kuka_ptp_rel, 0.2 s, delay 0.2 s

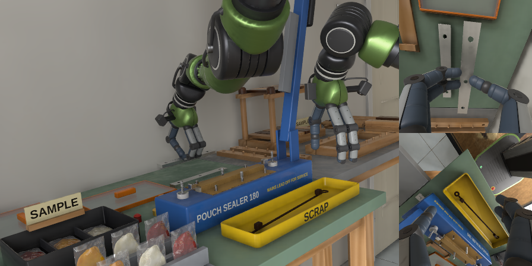R joints -30 -21 140 -34 -96 -130, 333 -146 102, 0 0 -100, -87 50 0, 109, tips 0 -64 146, 12 63 147, -12 62 147. L joints -28 44 45 -24 -53 -144, 716 -80 49, 4 0 -100, 100 0 4, 12, tips 0 15 128, 12 -15 131, -12 -15 131. Torso joints 608. Base. Camera -113 570 292, 75 -64 -17, -66 -75 -9

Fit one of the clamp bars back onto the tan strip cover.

R: PTP_REL {A1 -0.05, A2 -0.01, A3 0.02, A4 -0.03, A5 -0.02, A6 0.03}
R: GRIP(78.2)
R: SET_thumb({thumb_x 0.0, thumb_y 5.9, thumb_z 0.1})
R: SET_index({index_x 0.0, index_y -5.9, index_z 0.1})
R: SET_middle({middle_x 0.0, middle_y -5.7, middle_z 0.1})
L: PTP_REL {A1 -0.81, A2 -8.02, A3 14.87, A4 0.53, A5 -6.66, A6 -1.86}
L: GRIP(0.0)
